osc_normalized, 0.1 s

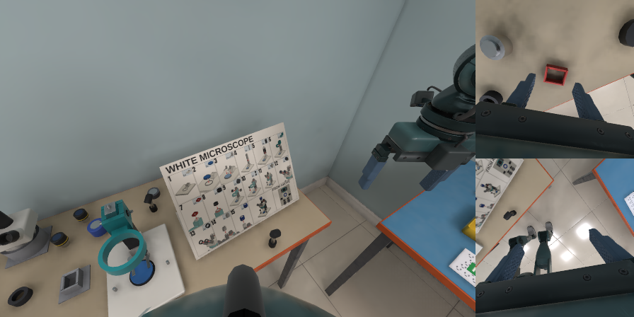R 369 -297 330, 0 1 -100, 0 -100 -1, 110. L 88 516 51, -1 1 -100, -22 -98 -1, 63. Base. Camera 113 2 612, 75 2 -66, 2 -100 0

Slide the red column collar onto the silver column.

[0.000, 0.000, 0.000, 0.000, 0.000, 0.000, -1.00, 0.002, -0.003, -0.029, 0.000, 0.000, 0.008, -0.09, 0.000, 0.000, 0.000]
